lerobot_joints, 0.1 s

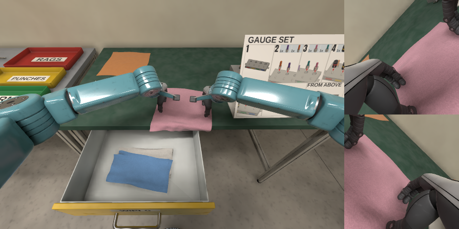R joints 83 34 -85 98 40 -75 74, 589 -139 869, 1 0 -100, 100 -8 1, 50, tips 15 14 124, 21 78 125, 4 80 126. L joints 81 18 -82 84 39 -71 63, 612 43 869, 2 0 -100, -99 12 -2, 49, tips 15 -15 124, 21 -78 126, 4 -81 125. Torso joints 260. Base. Head 0 49. Camera 165 0 1312, 66 0 -75, 0 -100 0
{"right_j1.pos": 82.7, "right_j2.pos": 33.7, "right_j3.pos": -85.1, "right_j4.pos": 98.1, "right_j5.pos": 39.7, "right_j6.pos": -75.0, "right_j7.pos": 74.4, "right_grip.pos": 52, "right_thumb_x.pos": 14.8, "right_thumb_y.pos": 13.9, "right_thumb_z.pos": 124.3, "right_index_x.pos": 21.2, "right_index_y.pos": 77.9, "right_index_z.pos": 125.4, "right_middle_x.pos": 4.1, "right_middle_y.pos": 79.8, "right_middle_z.pos": 125.6, "left_j1.pos": 81.4, "left_j2.pos": 18.4, "left_j3.pos": -82.0, "left_j4.pos": 83.9, "left_j5.pos": 39.4, "left_j6.pos": -71.0, "left_j7.pos": 63.1, "left_grip.pos": 51, "left_thumb_x.pos": 14.8, "left_thumb_y.pos": -15.0, "left_thumb_z.pos": 124.0, "left_index_x.pos": 21.2, "left_index_y.pos": -77.9, "left_index_z.pos": 125.5, "left_middle_x.pos": 4.2, "left_middle_y.pos": -81.0, "left_middle_z.pos": 125.3, "t1.pos": 260.3, "forward.pos": 0.0, "left.pos": 0.0, "turn_left.pos": 0.0, "pan.pos": 0.0, "tilt.pos": 48.7}

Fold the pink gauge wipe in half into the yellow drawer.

{"right_j1.pos": 82.3, "right_j2.pos": 33.6, "right_j3.pos": -85.3, "right_j4.pos": 97.8, "right_j5.pos": 39.3, "right_j6.pos": -74.7, "right_j7.pos": 74.5, "right_grip.pos": 50, "right_thumb_x.pos": 14.9, "right_thumb_y.pos": 15.1, "right_thumb_z.pos": 124.1, "right_index_x.pos": 21.2, "right_index_y.pos": 78.4, "right_index_z.pos": 125.4, "right_middle_x.pos": 4.1, "right_middle_y.pos": 79.1, "right_middle_z.pos": 124.8, "left_j1.pos": 81.0, "left_j2.pos": 18.3, "left_j3.pos": -82.1, "left_j4.pos": 83.7, "left_j5.pos": 39.1, "left_j6.pos": -70.6, "left_j7.pos": 63.2, "left_grip.pos": 51, "left_thumb_x.pos": 14.9, "left_thumb_y.pos": -15.0, "left_thumb_z.pos": 123.9, "left_index_x.pos": 21.2, "left_index_y.pos": -78.4, "left_index_z.pos": 125.6, "left_middle_x.pos": 4.2, "left_middle_y.pos": -78.6, "left_middle_z.pos": 125.8, "t1.pos": 260.3, "forward.pos": 0.0, "left.pos": 0.0, "turn_left.pos": 0.0, "pan.pos": 0.0, "tilt.pos": 48.7}
